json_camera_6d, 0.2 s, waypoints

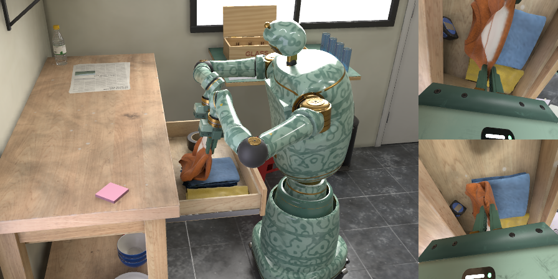R -17 -23 1755, -15 91 38, 97 5 25, 8. L 3 40 1647, -18 83 52, 97 6 25, 7. Base. Camera 1737, 1 -87 -49
{"right": {"position": [-0.017, -0.023, 1.755], "rotation": [-0.208, -0.409, 0.889, 0.966, 0.055, 0.251], "gripper": 0.008}, "left": {"position": [0.003, 0.040, 1.647], "rotation": [-0.179, -0.554, 0.813, 0.966, 0.056, 0.251], "gripper": 0.007}, "base": [0.000, 0.000, 0.000]}

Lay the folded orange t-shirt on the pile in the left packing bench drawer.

{"right": {"position": [-0.008, -0.017, 1.761], "rotation": [-0.207, -0.406, 0.890, 0.967, 0.051, 0.248], "gripper": 0.007}, "left": {"position": [0.011, 0.048, 1.653], "rotation": [-0.180, -0.553, 0.813, 0.966, 0.055, 0.251], "gripper": 0.006}, "base": [-0.001, 0.000, 0.000]}
